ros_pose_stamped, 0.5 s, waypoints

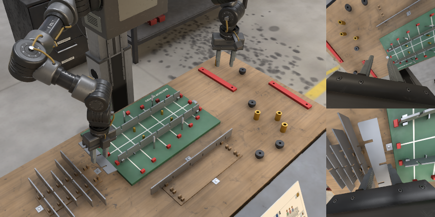R 439 -485 88, 0 -14 -99, 7 99 -14, 39. L 567 41 305, 0 0 -100, -70 -72 0, 40. Base. Camera 1211 -936 1124, -52 52 -68, 71 71 1
right_pose: {position: {x: 0.4388, y: -0.4851, z: 0.0875}, orientation: {x: 0.033, y: 0.997, z: -0.070, w: 0.001}}
right_gripper: {position: 0.0395}
left_pose: {position: {x: 0.5665, y: 0.0413, z: 0.3050}, orientation: {x: -0.927, y: 0.376, z: 0.000, w: 0.000}}
left_gripper: {position: 0.0401}
base: {forward: 0.0000, left: 0.0000, turn_left: 0.000}

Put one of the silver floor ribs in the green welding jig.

right_pose: {position: {x: 0.4446, y: -0.4328, z: 0.1584}, orientation: {x: 0.101, y: 0.993, z: -0.056, w: -0.006}}
right_gripper: {position: 0.0000}
left_pose: {position: {x: 0.5668, y: 0.0413, z: 0.3048}, orientation: {x: -0.927, y: 0.376, z: 0.000, w: 0.000}}
base: {forward: 0.0001, left: 0.0000, turn_left: 0.000}
